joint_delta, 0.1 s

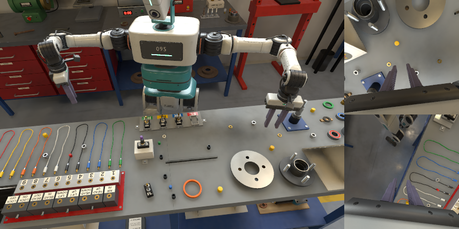R joints 87 82 -67 115 98 -109 96, 358 -403 142, 0 0 -100, 88 48 0, 34. L joints 89 96 -83 102 -88 96 6, 338 537 71, 0 -1 -100, 0 -100 1, 35. Torso joints 352. Base. Camera 1007 204 797, -67 -13 -73, -16 99 -3

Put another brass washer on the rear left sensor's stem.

R500499500500500500500500 L480495498418489483522500 B500500500
